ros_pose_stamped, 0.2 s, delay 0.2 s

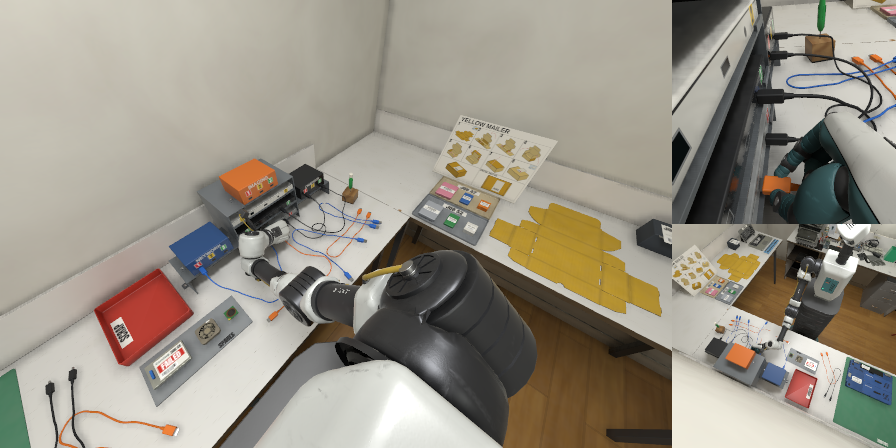R 612 -357 53, 62 -20 -76, -28 -96 3, 3, tips 12 34 123, 16 59 126, 6 45 63, -10 43 56, -22 42 51. Base. Head -50 48. Camera 39 -63 749, 43 -51 -74, -77 -64 0
pose: {position: {x: 0.6116, y: -0.3574, z: 0.0526}, orientation: {x: 0.930, y: -0.126, z: 0.339, w: 0.061}}
gripper: {position: 0.0025}
thumb: {thumb_x: 0.0117, thumb_y: 0.0345, thumb_z: 0.1226}
index: {index_x: 0.0156, index_y: 0.0588, index_z: 0.1259}
middle: {middle_x: 0.0065, middle_y: 0.0452, middle_z: 0.0626}
ring: {ring_x: -0.0102, ring_y: 0.0432, ring_z: 0.0559}
little: {little_x: -0.0222, little_y: 0.0420, little_z: 0.0513}
base: {forward: 0.0000, left: 0.0000, turn_left: 0.000}
head: {pan: -0.871, tilt: 0.838}

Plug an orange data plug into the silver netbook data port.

pose: {position: {x: 0.6210, y: -0.3570, z: 0.0542}, orientation: {x: 0.924, y: -0.134, z: 0.352, w: 0.061}}
gripper: {position: 0.0000}
thumb: {thumb_x: 0.0255, thumb_y: 0.0706, thumb_z: 0.1035}
index: {index_x: 0.0276, index_y: 0.0109, index_z: 0.0921}
middle: {middle_x: 0.0065, middle_y: 0.0451, middle_z: 0.0624}
ring: {ring_x: -0.0102, ring_y: 0.0433, ring_z: 0.0555}
little: {little_x: -0.0218, little_y: 0.0419, little_z: 0.0514}
base: {forward: 0.0000, left: 0.0001, turn_left: 0.000}
head: {pan: -0.868, tilt: 0.839}
